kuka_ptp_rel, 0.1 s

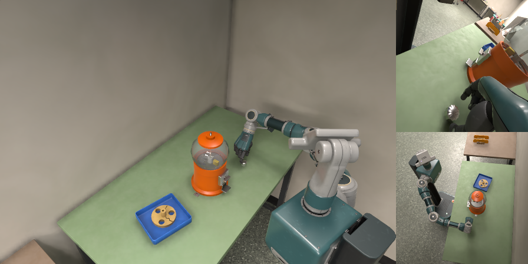R joints 76 45 -80 57 118 -92 -101, 575 -264 903, 0 0 -100, -35 94 0, 32, tips 15 14 124, 15 80 125, 6 44 74, -10 40 66, -21 39 60. Torso joints 686. Base. Camera -162 555 1910, 64 -46 -61, -59 -81 -1

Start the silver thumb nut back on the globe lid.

PTP_REL {A1 -0.63, A2 -0.28, A3 0.09, A4 -0.50, A5 -0.21, A6 0.37, A7 -0.53}
GRIP(32.3)
